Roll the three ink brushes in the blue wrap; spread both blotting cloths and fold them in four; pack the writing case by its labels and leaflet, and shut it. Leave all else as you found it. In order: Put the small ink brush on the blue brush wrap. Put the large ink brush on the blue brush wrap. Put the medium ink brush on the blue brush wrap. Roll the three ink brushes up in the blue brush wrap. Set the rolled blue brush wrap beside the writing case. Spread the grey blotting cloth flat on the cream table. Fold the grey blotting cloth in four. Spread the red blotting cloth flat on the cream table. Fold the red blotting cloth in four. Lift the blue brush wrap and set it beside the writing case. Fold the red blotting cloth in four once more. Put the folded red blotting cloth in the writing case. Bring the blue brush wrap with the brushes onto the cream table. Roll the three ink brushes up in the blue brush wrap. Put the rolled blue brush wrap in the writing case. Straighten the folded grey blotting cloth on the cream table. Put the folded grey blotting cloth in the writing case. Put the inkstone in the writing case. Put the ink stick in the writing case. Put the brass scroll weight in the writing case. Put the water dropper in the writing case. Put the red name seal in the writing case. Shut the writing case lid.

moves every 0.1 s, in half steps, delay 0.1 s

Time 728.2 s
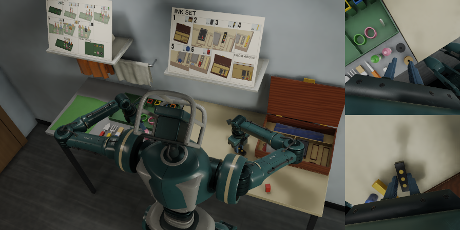C548 R528876508500600500577500563022e575806450 L409836530524597504536495407031e335782484

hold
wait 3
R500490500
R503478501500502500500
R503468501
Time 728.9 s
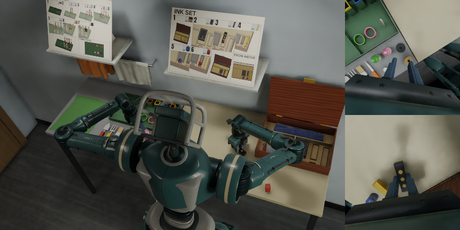C548 R528874508500600500578500563021e575805450 L409836530524597504536495407031e335782484

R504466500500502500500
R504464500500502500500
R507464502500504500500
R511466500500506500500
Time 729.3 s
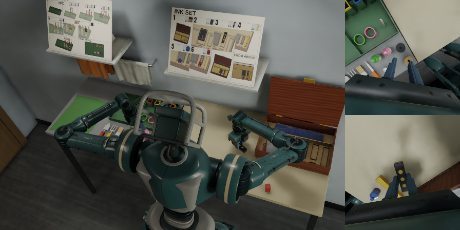C548 R529867508500600500579500561022e577802450 L409836530524597504536495407031e335782484

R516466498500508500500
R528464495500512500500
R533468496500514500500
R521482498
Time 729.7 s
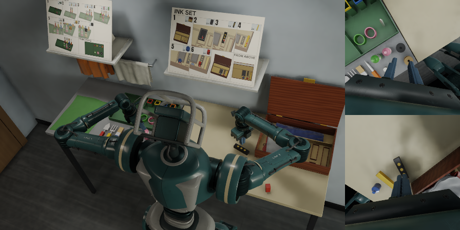C548 R534860507500600501584500555000e579799446 L409836530524597504536495407031e335782484

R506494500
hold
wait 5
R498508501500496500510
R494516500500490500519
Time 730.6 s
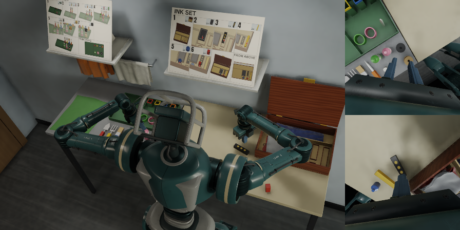C548 R535859507500600500584500554000e579798446 L409836530524597504536495407031e335782484

R492522501500484500500
R492524501500480500521
R492526501500480500500
R492528501500482500508
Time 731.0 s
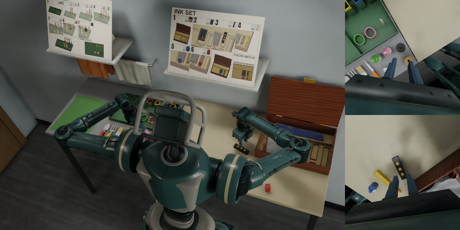C548 R534864507500600500577500564029e578801447 L409836530524597504536495407031e335782484

R493528503500486500500
R494528502500488500500
R496528501500492500500
R497530499500496500500
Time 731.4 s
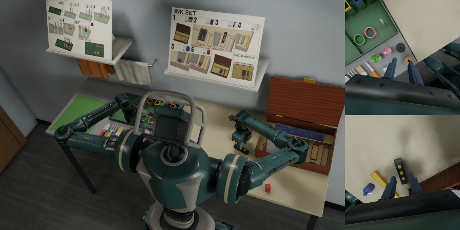C548 R532870508500600500570500571034e577803448 L409836530524597504536495407031e335782484

R497530499500498500500
R498530501500498500500
R498526501500498500500
R498520501
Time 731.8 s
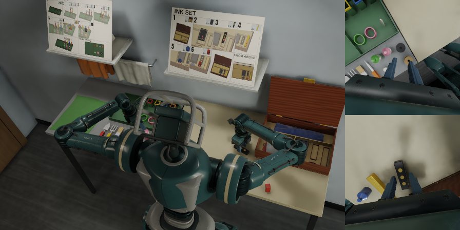C548 R532876508500600500569500573034e576806448 L409836530524597504536495407031e335782484

hold
hold
hold
R500500500500500500494
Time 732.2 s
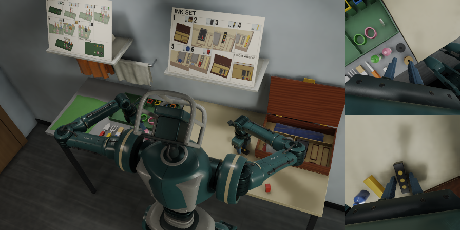C548 R532878508500600500568500573034e576807449 L409836530524597504536495407031e335782484

hold
R500500500500500500494
R500500500500500500494
R500500500500500500494
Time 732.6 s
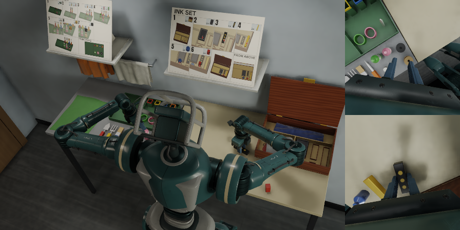C548 R532878508500600500568500573022e576807448 L409836530524597504536495407031e335782484

R500500500500500500494
hold
R500500500500500500494
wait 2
R502496499
R502492499
R500488500
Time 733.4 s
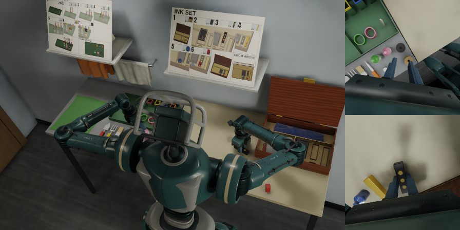C548 R532877508500600500568500573021e576806448 L409836530524597504536495407031e335782484

R500488500
R500488500
R500488500
R502488499
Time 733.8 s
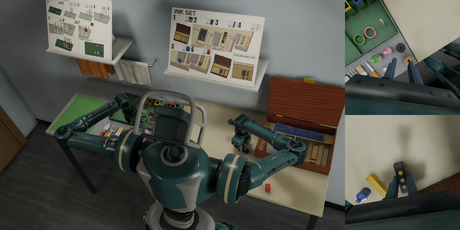C548 R532875508500600500568500573021e576805448 L409836530524597504536495407031e335782484

R503492501
hold
R500498500
hold
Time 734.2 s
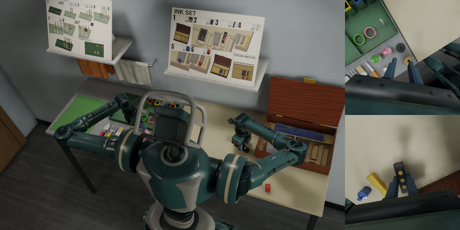C548 R532874508500600500568500573021e576805448 L409836530524597504536495407031e335782484

hold
R500490500
R503480501500502500500
R504470500500504500500
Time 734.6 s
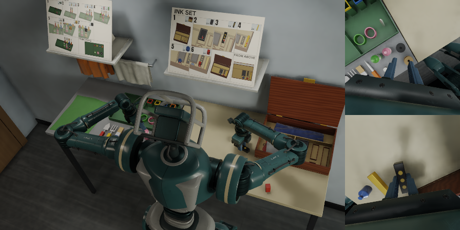C548 R532872508500600500569500573021e577804448 L409836530524597504536495407031e335782484

R504468500500506500500
R504466500500506500500e506480500
R507468502500508500500e506478500
R513470499500510500500
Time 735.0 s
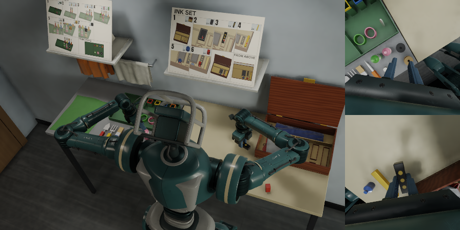C548 R533865508500600500572500569021e578800448 L409836530524597504536495407031e335782484

R517472500500512500500
R525474497500514500500
R533474496500516500500
R540476493500520500500
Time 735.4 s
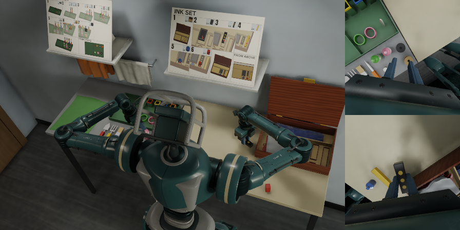C548 R538859507500600500579500562021e580798445 L409836530524597504536495407031e335782484

R544478491500522500500
R546484493500522500500
R546488493500524500500
R548494492498524501500
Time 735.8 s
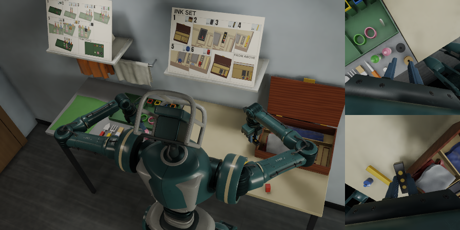C548 R548856506500600500588500548021e583796439 L409836530524597504536495407031e335782484

R550496491500524500500
R553498492499526498500
R557498491499528498500
R558498490500528500500
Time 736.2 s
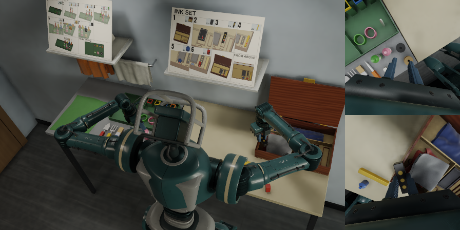C548 R559855504500600500595500531021e586795434 L409836530524597504536495407031e335782484

R562498489500530500500
R564498488500530500500
R564498488500530500500e509490473
R564500488500528500500e508488476
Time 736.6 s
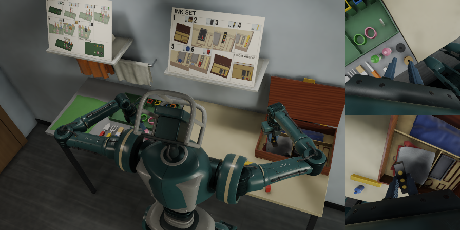C548 R572855501500600500600500510021e587794428 L409836530524597504536495407031e335782484

R566500487500528500500
R564500488500526500500
R562500489500524500500
R562500489499522498500
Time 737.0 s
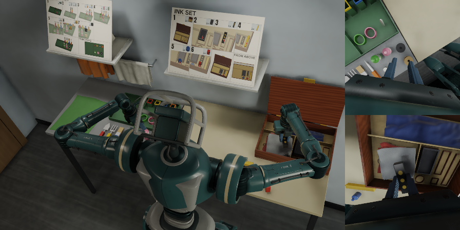C548 R585855499499600500600501491021e588793424 L409836530524597504536495407031e335782484

R566502487499522498500
R570506486502522499500
R571510485502522499500
R571512485502522499500
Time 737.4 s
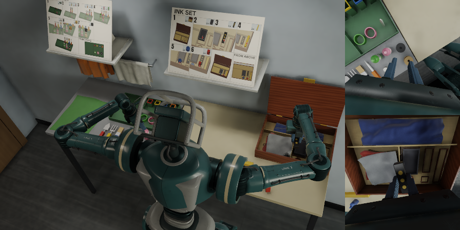C548 R600856496500600500597500475021e589793421 L409836530524597504536495407031e335782484

R570514486502520499500
R564516488500518500500
R558518488500514500500
R545518493502510499500
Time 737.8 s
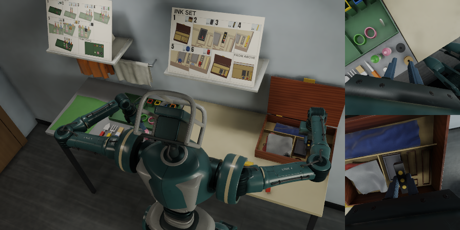C548 R613859493500600501593501462021e588794422 L409836530524597504536495407031e335782484

R533520496501508497500
R521524498
R514530499e498504511
R510534498
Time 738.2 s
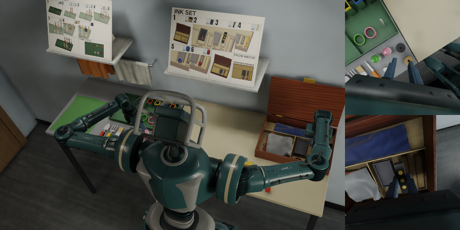C548 R618864492501600501591500459021e588796424 L409836530524597504536495407031e335782484

R508536499
R506534500
R504524500
R503512501
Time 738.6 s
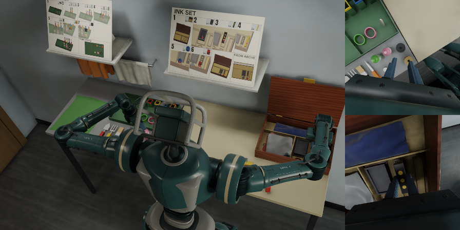C548 R620871492501600501591500459021e587798426 L410836530524597504536495407031e335783484

hold
R500500500
hold
hold
R500504500
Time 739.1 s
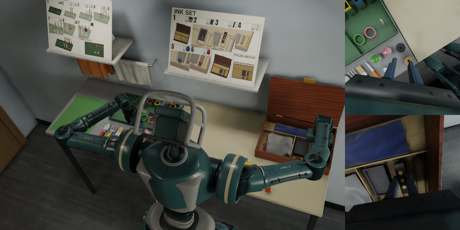C548 R620872492501600501591500459021e587798426 L409836530524597504536495407031e335783484

R500510500
R500514500
R500514500
R502512499
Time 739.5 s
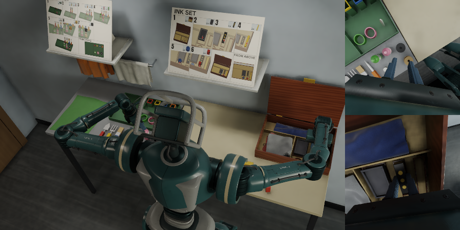C548 R620874492501600501591500459021e587799427 L409836530524597504536495407031e335783484

R502508499
R499506498
R499506498
hold
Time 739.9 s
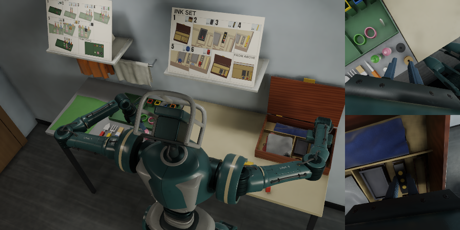C548 R620875492501600502591500459022e587800426 L409836530524597504536495407031e335783484

hold
R499504498499500503510
R499504498499500503507
hold
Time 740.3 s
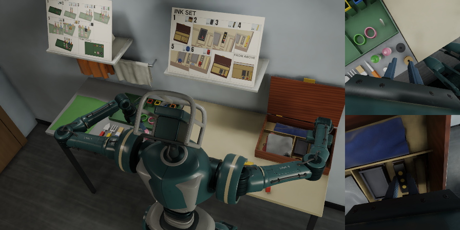C548 R620875492500600502591501459028e586800427 L409836530524597504536495407031e335783484

hold
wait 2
R502490499
R502478499
R500464500
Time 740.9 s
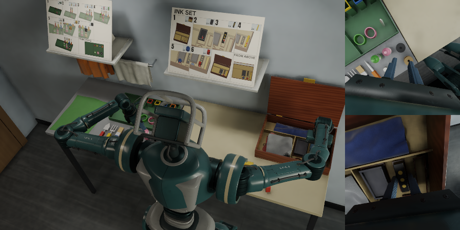C548 R620873492500600501591501459028e587799426 L410836530524597504536495407031e335783484

R497458499
R494454496500496500500
R486452492498492501500
R483454489498488501500
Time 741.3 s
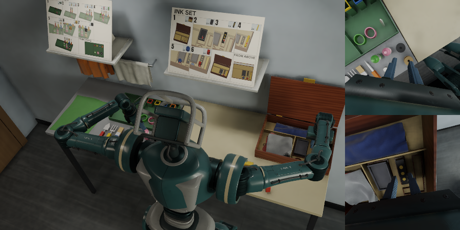C548 R619864491500600501592500462028e588796423 L409836530524597504536495407031e335783484

R484462491498488501500
R489478494
R495492498500498500500
hold
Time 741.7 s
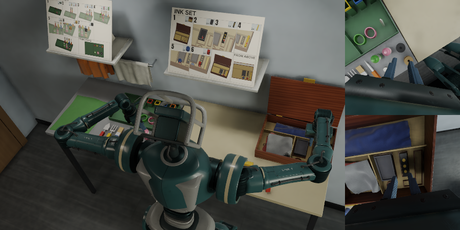C548 R616858490500600500594500467028e589794420 L409836530524597504536495407031e335783484

hold
R505512502500502500500
R508522505500506500500
R512530508500508500500
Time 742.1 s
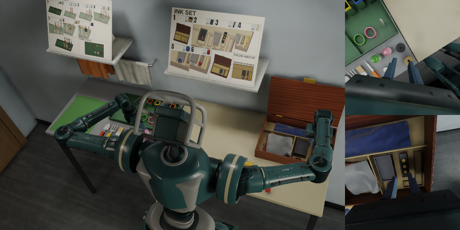C548 R617861490500600500594500465028e589794421 L409836530524597504536495407031e335783484

R512534508500508500500
R509536507500508500500e495508521
R508534505500506500500
R507532506500504500500
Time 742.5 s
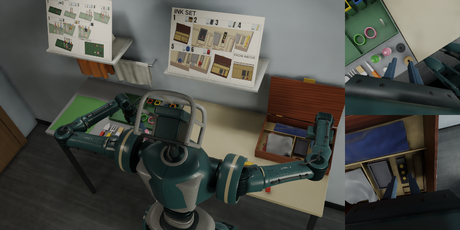C548 R619868492500600500592500460028e587797425 L409836530524597504536495407031e335782484

R503534503
R503530501500502500500
R502524499
hold
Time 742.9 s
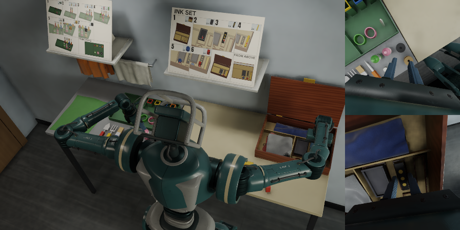C548 R620874492500600500591500459028e586799428 L409836530524597504536495407031e335782484

R501504502
hold
hold
R500500500500500500496
hold
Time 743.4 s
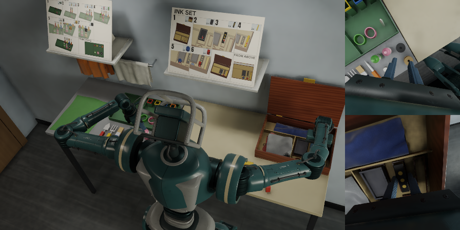C548 R620874492500600500591500459027e586800428 L409836530524597504536495407031e335782484

R500500500500500500496
hold
R500500500500500500496
hold
R499500498500500500496
hold
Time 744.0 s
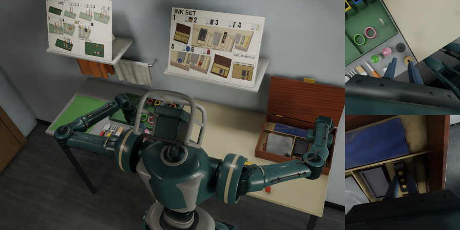C548 R620874492500600500591500459022e586800428 L409836530524597504536495407031e335782484

R500500500
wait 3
R497500499
hold
R499500496
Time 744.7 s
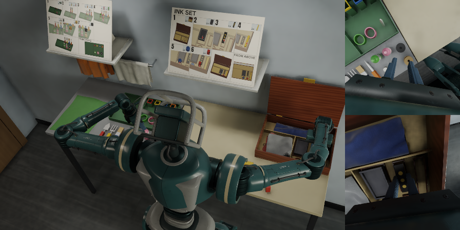C548 R620874492500600500591500459022e586800427 L409836530524597504536495407031e335782484

R500500496
hold
hold
hold
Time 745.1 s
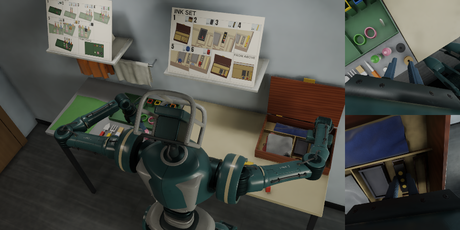C548 R620874492500600500591500459022e586800427 L409836530524597504536495407031e335782484

R500500500500500500510
R500500500500500500508
hold
hold
hold
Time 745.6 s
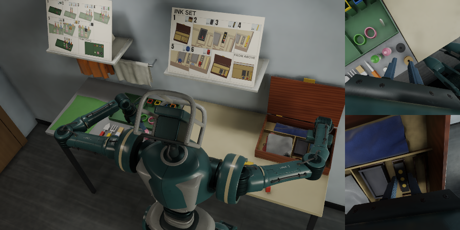C548 R620874492500600500591500459030e586800427 L409836530524597504536495407031e335782484

hold
R500488500
R499476498
R500464500
R499460498
R493456498500496500500
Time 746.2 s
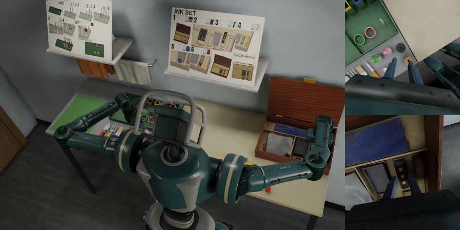C548 R620869491500600500591500459030e587797425 L409836530524597504536495407031e335782484

R487456494500490500500
R484458493500488500500
R486464491500488500500
R492480495
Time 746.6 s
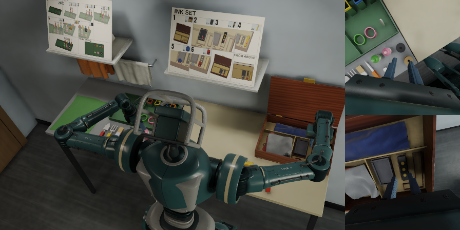C548 R617860490500600500593500465030e589794421 L409836530524597504536495407031e335782484

hold
hold
hold
hold
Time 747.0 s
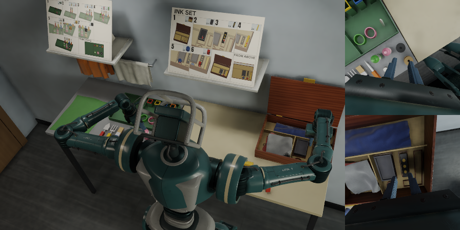C548 R616859490500600500594500466030e589794420 L409836530524597504536495407031e335782484

R480496499500492500500
R463494499500482500500
R448492499500476500500
R442490499500474500500e503486481
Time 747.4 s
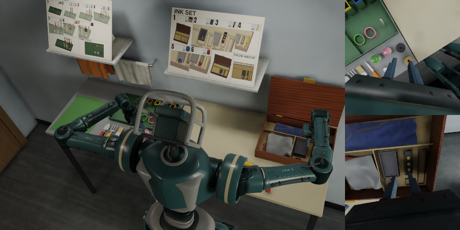C548 R610858490500600500597500477030e589793418 L409836530524597504536495407031e335782484

R433488498500472500500e503488481
R429488500500470500500
R426490499498468501500
R426490499498466501500
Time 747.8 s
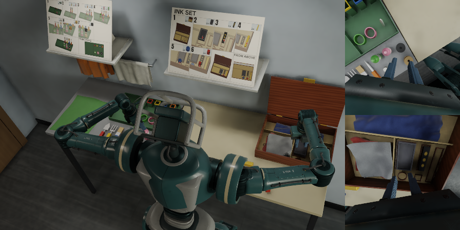C548 R596855490500600500600500498030e590792415 L409836530524597504536495407031e335783484

R428492498500466500500
R431496499500468500500
R433500498501470502500
R433502498501470502500
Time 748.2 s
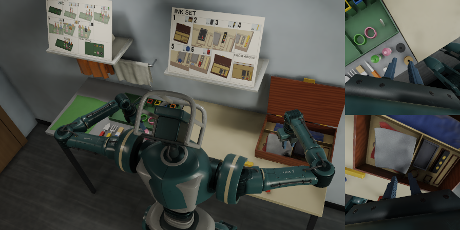C548 R581854489500600500598500521030e590792415 L409836530524597504536495407031e335783484

R432502496500468500500
R432502496498468501500
R432504496498468501500
R431506495500468500500e498498518
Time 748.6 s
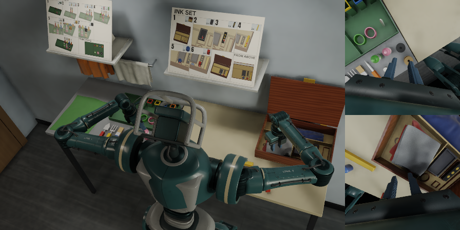C548 R565855489500600500589500546030e589793417 L409836530524597504536495407031e335783484

R431508495500468500500
R435508498500470500500
R439508498501472502500
R441508497501472502500
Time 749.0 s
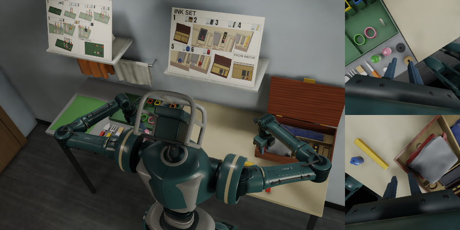C548 R553856488500600500579500562030e589794422 L409836530524597504536495407031e335783484

R445508498500472500500
R451510500500474500500
R456514502498478501500
R458516502498478501503
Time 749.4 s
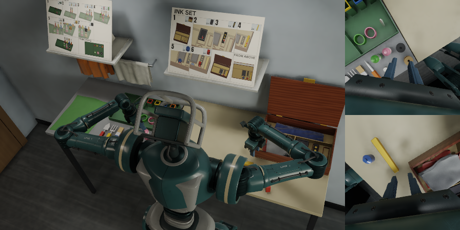C548 R542858488500600500566500575030e587796428 L409836530524597504536495407031e335783484

R460520503500478500500
R460524503500478500500
R462528502500480500500
R465530503500480500500
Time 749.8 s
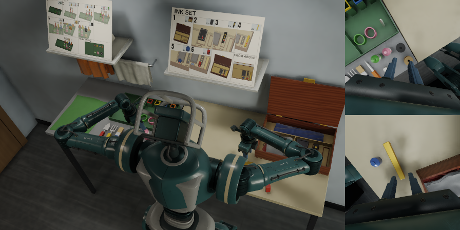C548 R534863489500600500553500585033e585799433 L409836530524597504536495407031e335783484

R469528503501482502500
R474526504501484502500
R479520502500488500500
R486514501500492500500
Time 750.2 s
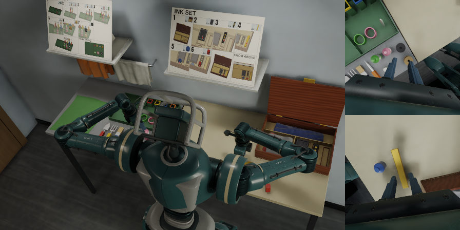C548 R528869489500600500543500590033e582803438 L409836530524597504536495407031e335783484

R492508501
hold
R500500500
hold
R500500500
R500510500
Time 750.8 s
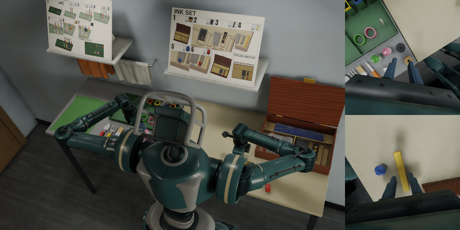C548 R527870489500600500542500591033e582803438 L409836530524597504536495407031e335783484

R500520500
R499528498
R499532498
R498528501
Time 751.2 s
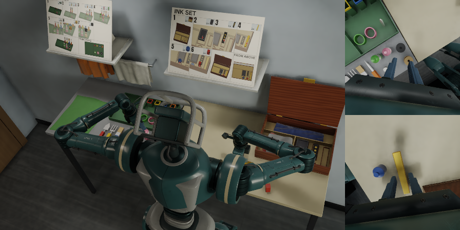C548 R527874489500600500542501591033e581806438 L409836530524597504536495407031e335783484

R498522501
R500512500
hold
hold
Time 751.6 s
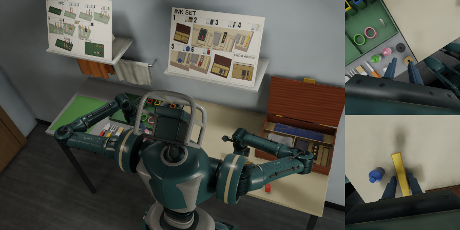C548 R527878489500600500542500591033e581807438 L409836530524597504536495407031e335783484

R500500500500500500468
hold
hold
hold
hold
